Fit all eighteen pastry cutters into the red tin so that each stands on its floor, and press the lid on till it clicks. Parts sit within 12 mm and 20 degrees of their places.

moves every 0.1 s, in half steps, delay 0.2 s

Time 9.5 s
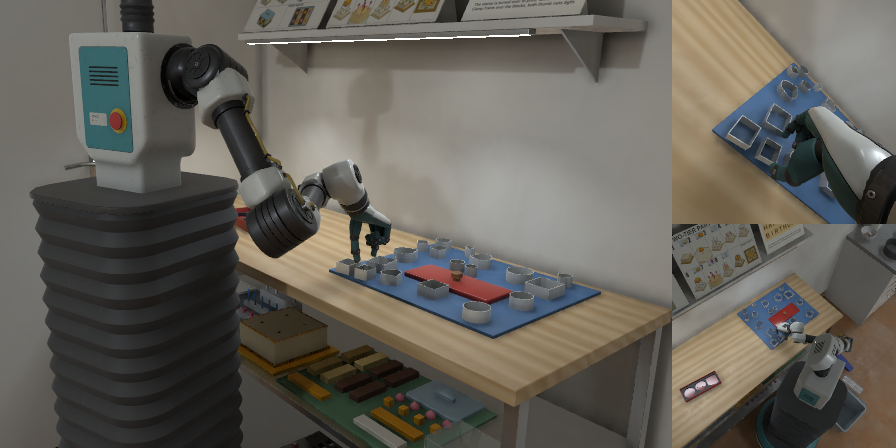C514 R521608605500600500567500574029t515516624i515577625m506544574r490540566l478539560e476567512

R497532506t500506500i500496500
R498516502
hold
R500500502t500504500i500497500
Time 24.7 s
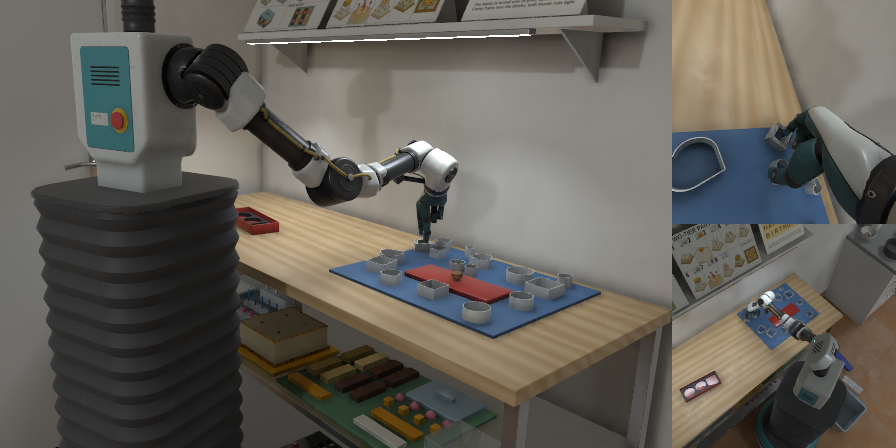C514 R561608643500600500489500599038t514511624i515583625m506544574r490541566l478540558e502562573

R487496362500464502500
R485498360500464502500l500499501
R488496358500464502500
R487496360500464502500
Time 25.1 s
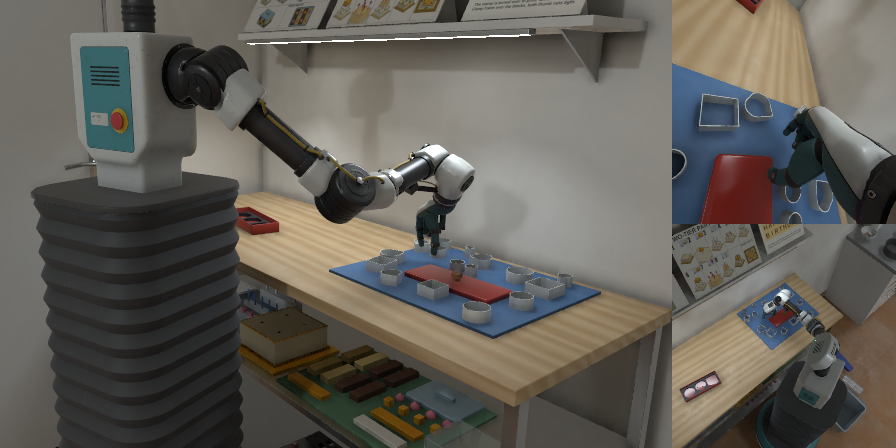C514 R560608618501600500467500594038t514510624i515583625m506544574r490541566l479540559e507557545

R489496360500464502500
R489504374500468502500
R492514401502476502500
R495516436502484500500
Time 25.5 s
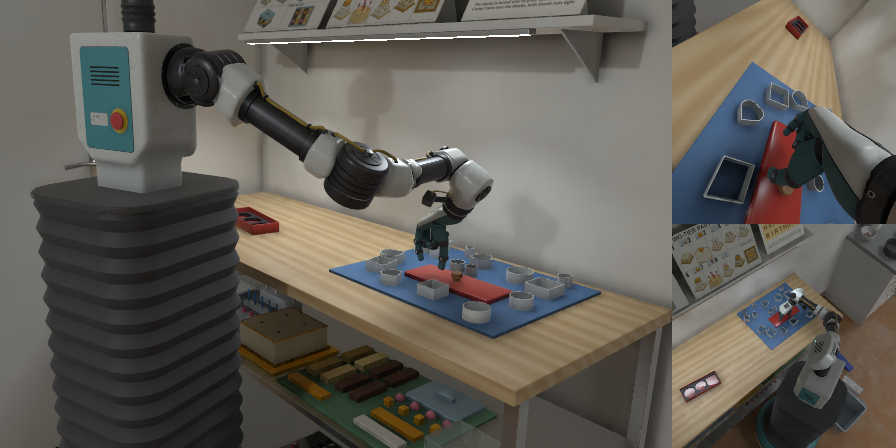C514 R557608589501600500444501583038t515510624i515583625m506544574r490540566l479539560e511541525

R496508473
R497500493
R498496502498500502500
hold
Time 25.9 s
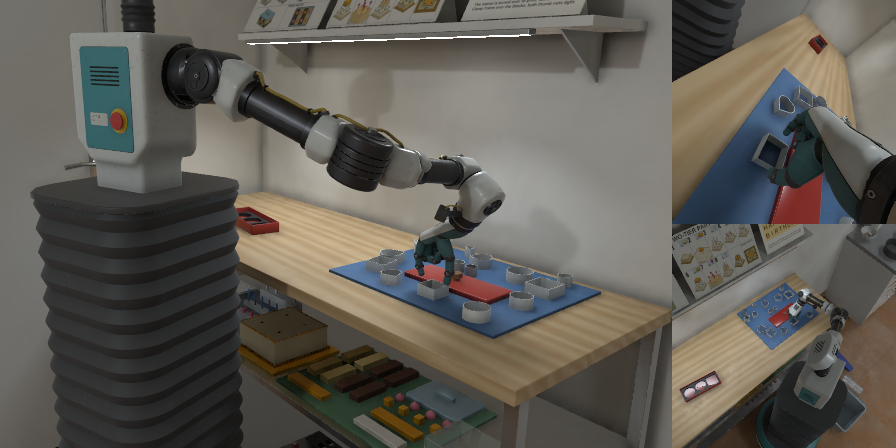C514 R557611578500600501436499577038t515510624i515583625m506544574r490540566l479539560e511538522

hold
hold
hold
R496508499
R494518499
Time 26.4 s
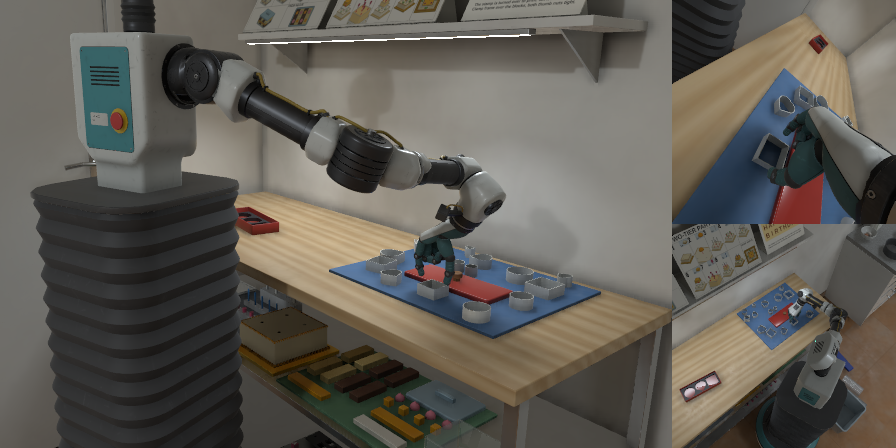C514 R557611578500600500436500577038t515510624i515583625m506544574r490540566l479539560e511538522

R494524499
R496522501t500505500i500494500
R498514502
hold
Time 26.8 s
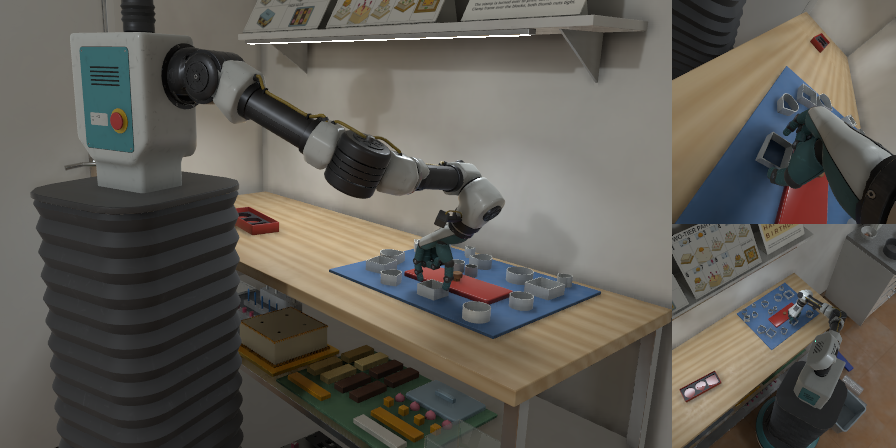C514 R556615578499600500436500577038t515510624i515583625m506544574r490540566l479539560e509543524

Rt500504500i500497500
hold
Rt501501500
Rt501504500i501494500m500500498r500500498l500501498
Rm500500497r500500497l501500497
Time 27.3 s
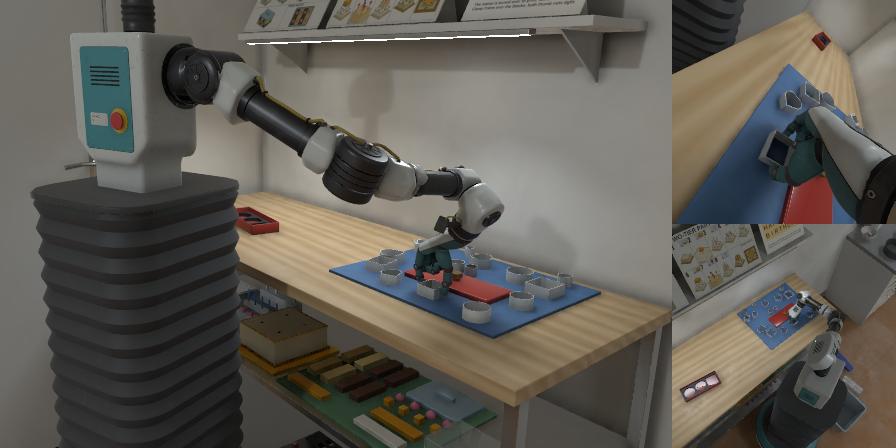C514 R556617578499600500436500577030t515515624i515577625m506544574r490540566l479539560e509544525

Rt500506499i501493499m500500497
R498484500t500507499m500500497r500500497l501500498
R498470500m500500497r500500497l500500498
R498458500m500500497
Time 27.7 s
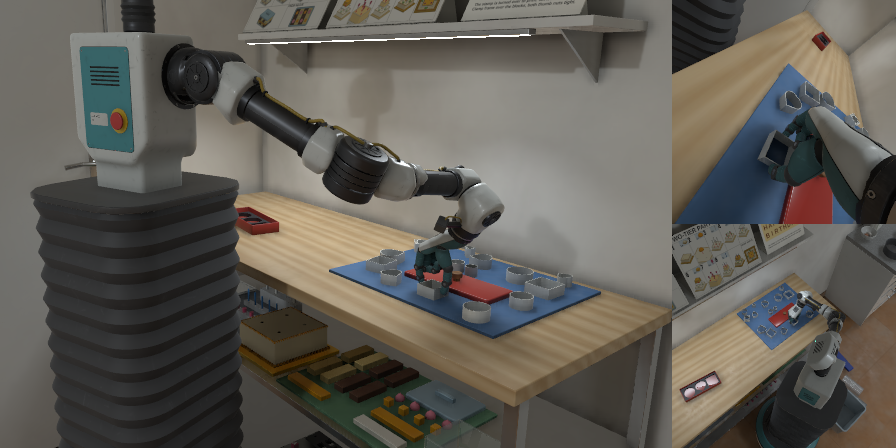C514 R556616578499600500436500577029t515515624i515576625m506544571r490540563l479539557e509543524

R497454506500502498500m500500497r500501498l500501498
R499456528500508498500
R500462559500514500500
R504476596500522502500r499501498
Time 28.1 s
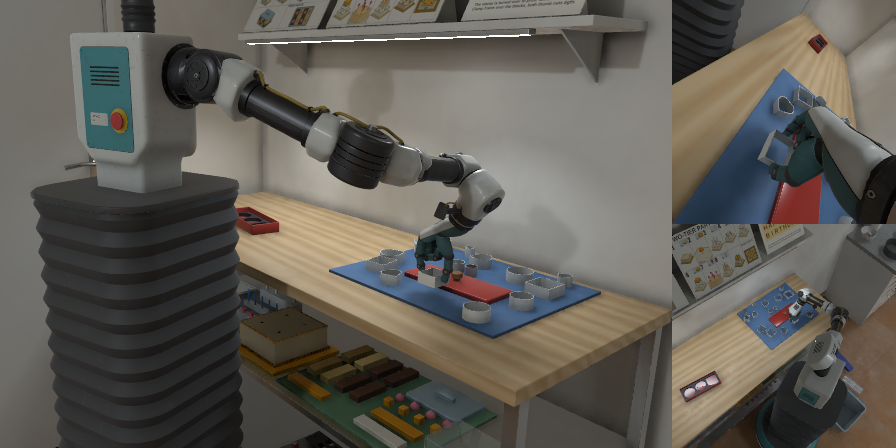C514 R557608580501600500438500578029t515516624i515576625m506544567r490541560l479540554e511535521

R507490625500530500500
R508498641500534500500
R508496643500534498500
R506496643500534498500
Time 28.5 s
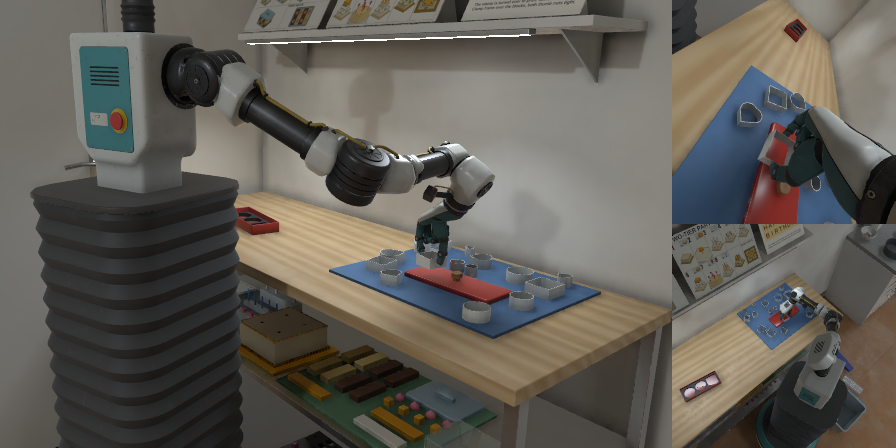C514 R558605603499600500454500589029t515516624i515576625m506544567r490542559l479540554e510550535

R507496639500534498500
R507498639500534498500
R509498639500534498500
R509498639500534498500
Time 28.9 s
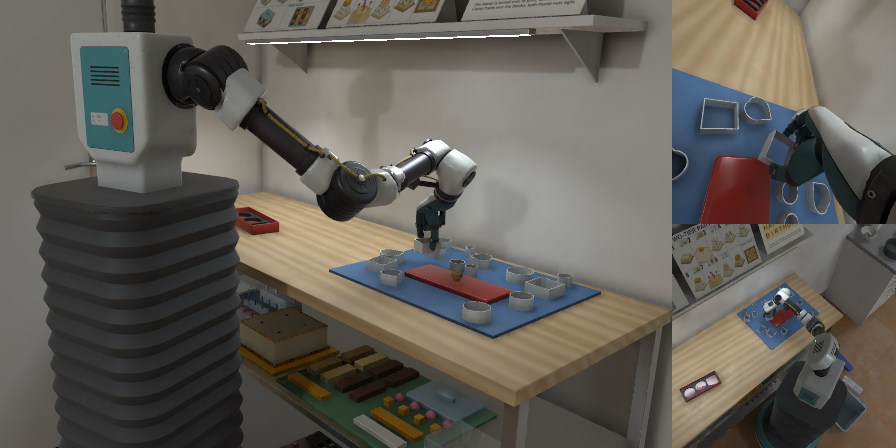C514 R560605632499600500477500597029t515516624i515576625m506544567r490542559l479540554e505561562

R508498633500534498500
R504508610500528498500
R503518580500520498500
R499516540
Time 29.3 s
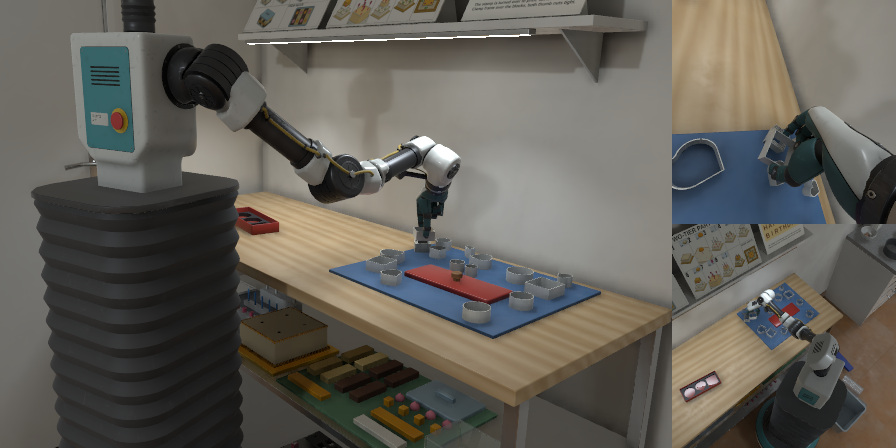C514 R562606660499600500500500600029t515516624i515576625m506544567r490542559l479540554e500557589

R498504512
hold
R496498497500502498500
R496498499
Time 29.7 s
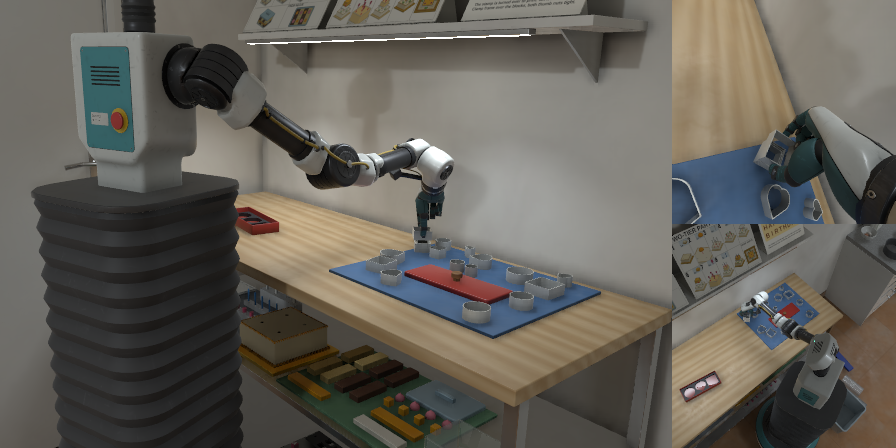C514 R562608665499600501504500600029t515516624i515576625m506544567r490542559l479540554e499554595

hold
hold
R498500500
R500506500
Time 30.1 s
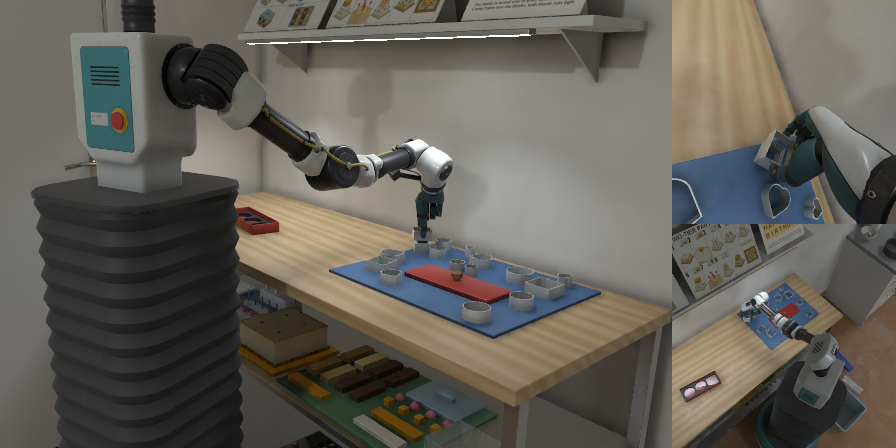C514 R562608665500600501505499600029t515516624i515576625m506544567r490542559l479540554e499555595

R498510500
R496516499
R496520499
R496522497
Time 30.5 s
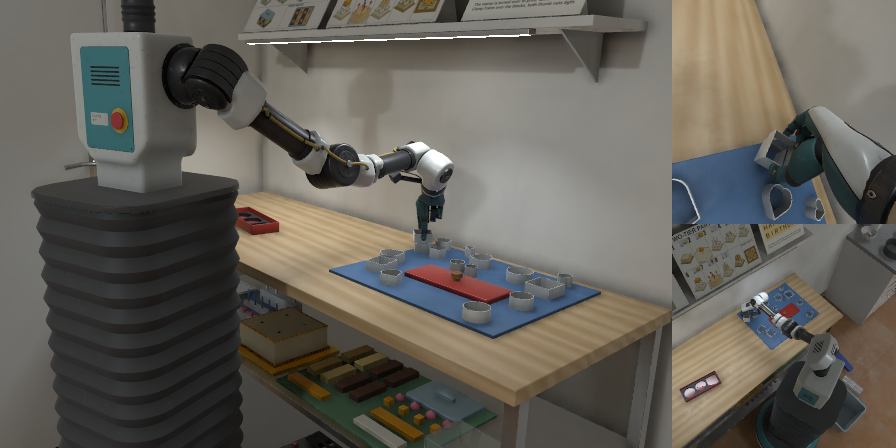C514 R563611665500600501505499600029t515516624i515576625m506544567r490542559l479540554e499554596

R496520497
R496518499
R498508500498500498500
hold
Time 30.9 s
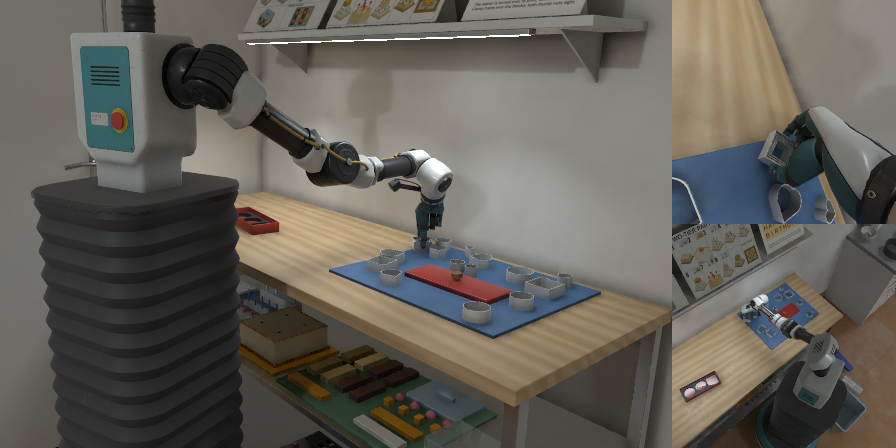C514 R563617665500600501505499600029t515516624i515576625m506544567r490542559l479540554e499552598

R496496497
hold
hold
hold
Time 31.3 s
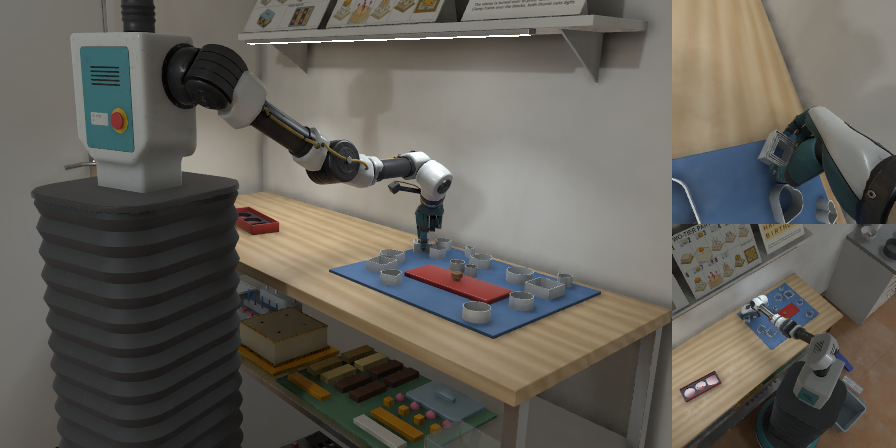C514 R563617665501600500505500600029t515516624i515576625m506544567r490542559l479540554e499552598

hold
R496496497
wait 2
Rt501503500i500497500
Rt500499500i500499500
Rt500498500i500502500
Rt500496500i500504500
hold
Ri500503500m500500501r500500501l500500501
Ri500502500m500500504r500498503l500499502
Rm500500506r500499505l500499504
R496484499r500499505l501499504
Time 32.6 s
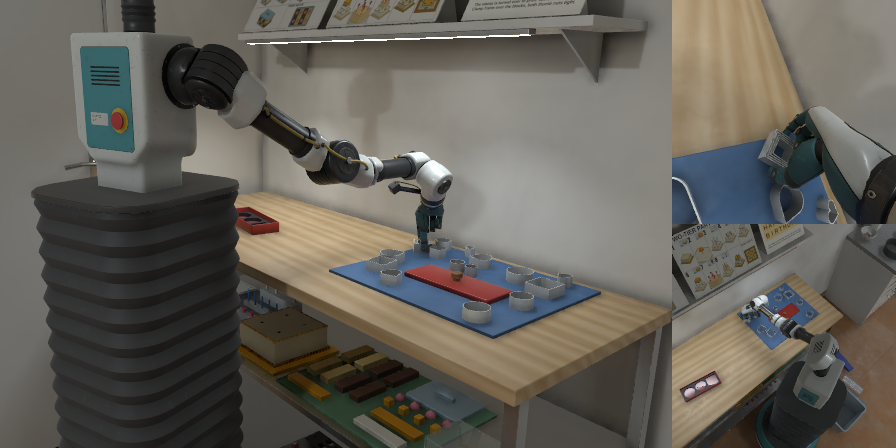C514 R563617665500600500505500600036t515512624i515581625m506544568r490541560l478540555e499552598

R496464499m500500504r500501503
R491454490500502500500t500496500i500505500r500500502
R482456477500508500500l500500501
R472466463500514500500t500496500r500499501
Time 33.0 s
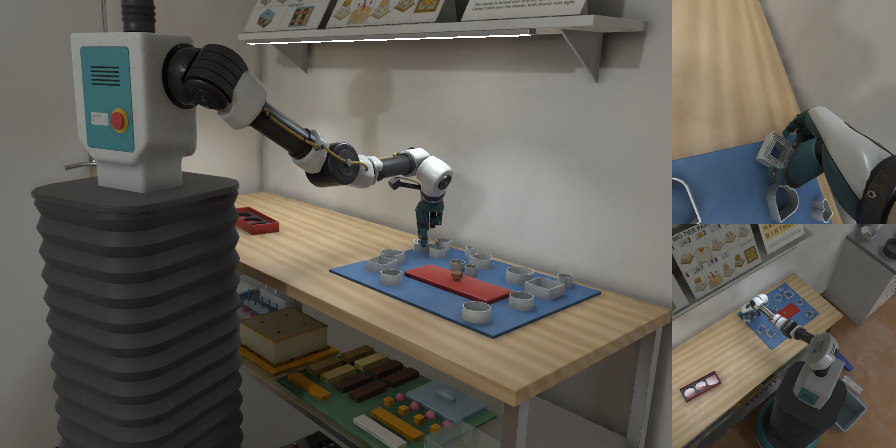C514 R562611664501600500506500600039t515510624i515584625m506543574r490541565l479539559e499555595

R462480451500520500500
R454492439500526502500
R449498432500530502500
R440496421502534500500
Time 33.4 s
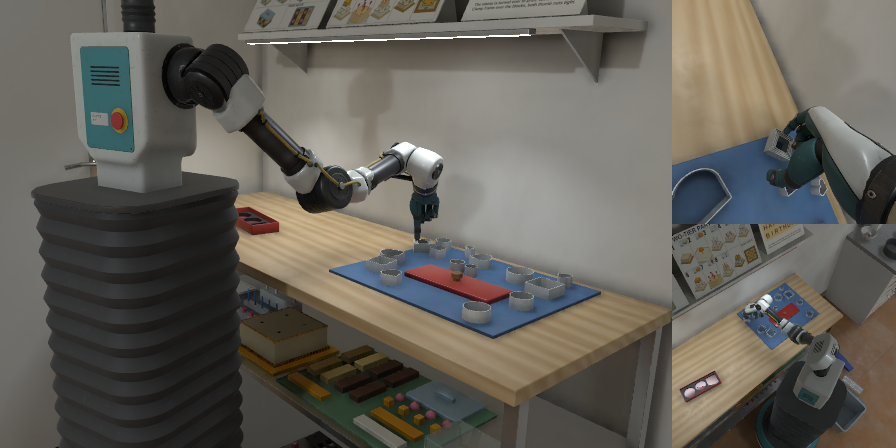C514 R556608655501600500519500598043t515507624i515586625m506543574r490540566l478539559e493568579

R431498407500538500500
R424498400500542502500
R420498397500544502500
R432506409500540500500
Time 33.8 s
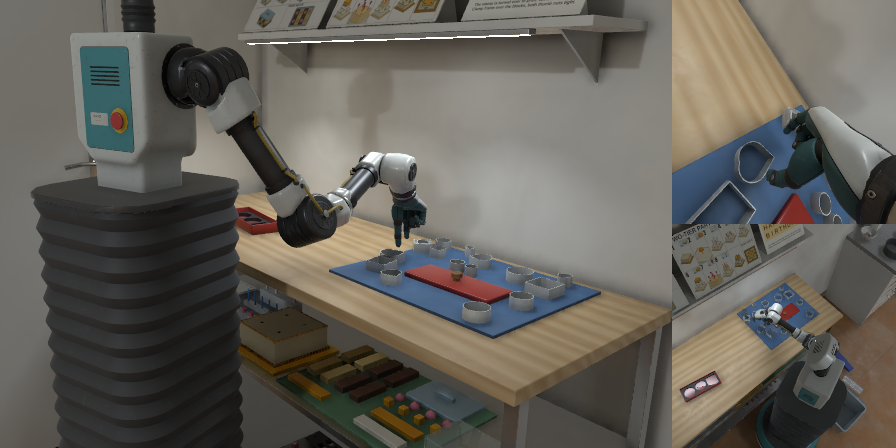C514 R543608637501600500545500589043t515507624i515586625m506543574r490540566l478539559e484578554

R447520430500530500500
R470520460500518502500
R488510486
hold
